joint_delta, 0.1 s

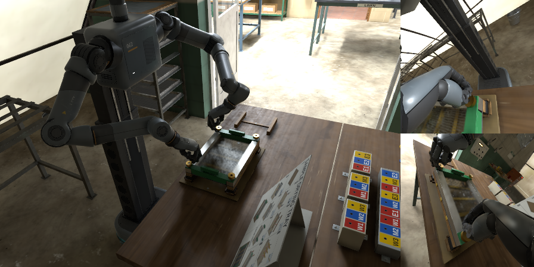R joints -4 55 -45 128 21 -46 20, 394 -132 105, 0 2 -100, 76 65 1, 0, tips 22 52 118, 25 61 124, 6 59 124, -14 43 56. L joints 40 52 -63 104 99 -83 -99, 388 144 99, -2 -1 -100, 86 50 -3, 0, tips 24 -56 115, 25 -62 126, 6 -53 123, -14 -43 56. Torso joints 818. Base. Camera 916 -933 893, -41 71 -57, 88 46 -6

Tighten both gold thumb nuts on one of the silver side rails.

R499501501499501499500500t499513492i499484494m500486493r500500500 L501498501495499499499500t497493496i498524491m500510494r500501501 B500500500
